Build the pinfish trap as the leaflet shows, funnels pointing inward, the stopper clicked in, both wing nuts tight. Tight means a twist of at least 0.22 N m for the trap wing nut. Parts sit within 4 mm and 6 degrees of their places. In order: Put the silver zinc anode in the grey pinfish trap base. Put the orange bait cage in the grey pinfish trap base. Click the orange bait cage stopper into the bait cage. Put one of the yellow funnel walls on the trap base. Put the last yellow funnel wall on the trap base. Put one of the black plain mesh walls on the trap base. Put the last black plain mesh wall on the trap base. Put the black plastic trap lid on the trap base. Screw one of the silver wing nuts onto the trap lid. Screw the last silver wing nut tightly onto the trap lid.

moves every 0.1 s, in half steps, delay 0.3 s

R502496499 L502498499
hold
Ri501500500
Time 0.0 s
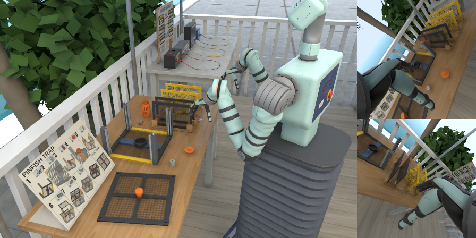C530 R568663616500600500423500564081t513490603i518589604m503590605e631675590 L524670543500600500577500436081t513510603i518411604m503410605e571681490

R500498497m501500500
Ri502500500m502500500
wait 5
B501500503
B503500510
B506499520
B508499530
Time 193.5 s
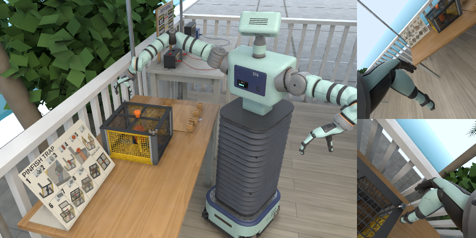C530 R418674628500600500403500523070t513498605i520580605m505581605e490611677 L617650450500600500600500501081t513510603i518411604m503410605e685631500

R500476500
hold
R501498502
hold
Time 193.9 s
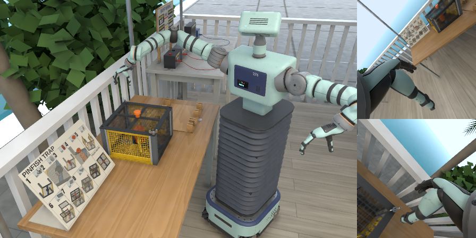C530 R418662628500600500404500526070t513498604i520580605m505581605e491609678 L617650450500600500600500501081t513510603i518411604m503410605e685631500

hold
hold
hold
hold
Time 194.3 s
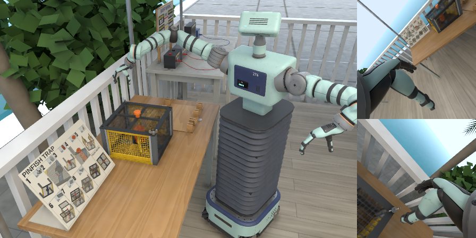C530 R418662628500600500404500526070t513498604i520580605m505581605e491609678 L617650450500600500600500501081t513510603i518411604m503410605e685631500

hold
hold
hold
hold
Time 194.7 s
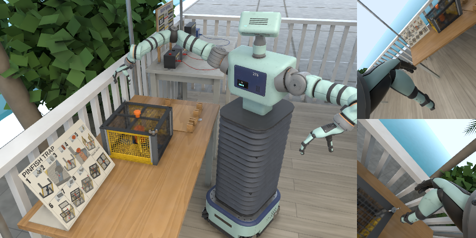C530 R418662628500600500404500526070t513498604i520580605m505581605e491609678 L617650450500600500600500501081t513510603i518411604m503410605e685631500

done
